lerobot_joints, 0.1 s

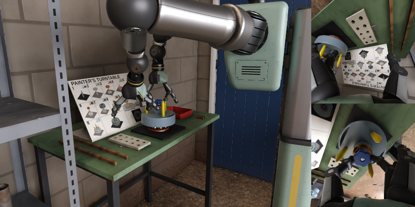R joints 112 20 -116 109 -67 14 -29, 478 -76 157, 0 0 -100, -90 -44 0, 34, tips 0 -28 145, 23 86 142, 0 23 146, -23 86 142. L joints 109 64 -117 133 -47 -11 22, 483 171 168, 36 -39 -85, 67 74 -5, 124, tips 0 72 145, 23 -102 129, 0 -70 146, -23 -102 129. Torso joints 758. Base. Camera -15 979 425, 42 -88 -24, -90 -43 -1
{"right_j1.pos": 112.1, "right_j2.pos": 20.4, "right_j3.pos": -115.7, "right_j4.pos": 109.3, "right_j5.pos": -66.7, "right_j6.pos": 13.9, "right_j7.pos": -29.3, "right_grip.pos": 27, "right_thumb_x.pos": 0.0, "right_thumb_y.pos": -28.3, "right_thumb_z.pos": 144.6, "right_index_x.pos": 23.0, "right_index_y.pos": 85.7, "right_index_z.pos": 141.6, "right_middle_x.pos": 0.0, "right_middle_y.pos": 23.1, "right_middle_z.pos": 146.3, "right_ring_x.pos": -23.0, "right_ring_y.pos": 86.1, "right_ring_z.pos": 141.7, "left_j1.pos": 108.6, "left_j2.pos": 64.0, "left_j3.pos": -116.6, "left_j4.pos": 132.8, "left_j5.pos": -46.8, "left_j6.pos": -11.3, "left_j7.pos": 22.1, "left_grip.pos": 99, "left_thumb_x.pos": 0.0, "left_thumb_y.pos": 71.7, "left_thumb_z.pos": 145.1, "left_index_x.pos": 23.0, "left_index_y.pos": -102.5, "left_index_z.pos": 129.0, "left_middle_x.pos": 0.0, "left_middle_y.pos": -70.5, "left_middle_z.pos": 146.3, "left_ring_x.pos": -23.0, "left_ring_y.pos": -102.5, "left_ring_z.pos": 129.0, "t1.pos": 758.0, "forward.pos": 0.0, "left.pos": 0.0, "turn_left.pos": 0.0}

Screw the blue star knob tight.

{"right_j1.pos": 109.4, "right_j2.pos": 21.4, "right_j3.pos": -112.2, "right_j4.pos": 108.5, "right_j5.pos": -70.5, "right_j6.pos": 12.5, "right_j7.pos": -1.7, "right_grip.pos": 15, "right_thumb_x.pos": 0.0, "right_thumb_y.pos": -0.9, "right_thumb_z.pos": 134.7, "right_index_x.pos": 23.0, "right_index_y.pos": 81.5, "right_index_z.pos": 143.4, "right_middle_x.pos": 0.0, "right_middle_y.pos": -15.0, "right_middle_z.pos": 127.3, "right_ring_x.pos": -23.0, "right_ring_y.pos": 86.0, "right_ring_z.pos": 141.3, "left_j1.pos": 108.6, "left_j2.pos": 63.9, "left_j3.pos": -116.6, "left_j4.pos": 132.8, "left_j5.pos": -46.9, "left_j6.pos": -11.4, "left_j7.pos": 22.2, "left_grip.pos": 99, "left_thumb_x.pos": 0.0, "left_thumb_y.pos": 71.1, "left_thumb_z.pos": 144.5, "left_index_x.pos": 23.0, "left_index_y.pos": -102.0, "left_index_z.pos": 129.3, "left_middle_x.pos": 0.0, "left_middle_y.pos": -70.6, "left_middle_z.pos": 146.2, "left_ring_x.pos": -23.0, "left_ring_y.pos": -102.0, "left_ring_z.pos": 129.3, "t1.pos": 758.1, "forward.pos": 0.2, "left.pos": 0.0, "turn_left.pos": 0.0}
